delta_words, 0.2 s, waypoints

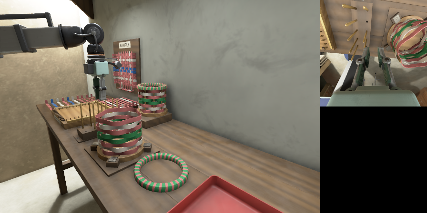R -239 145 648, 0 100 0, 77 0 -63, 20. Base. Camera 327, 0 28 96, 100 0 0

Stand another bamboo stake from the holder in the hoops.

R left 8 away 26 cw 8 B500500500
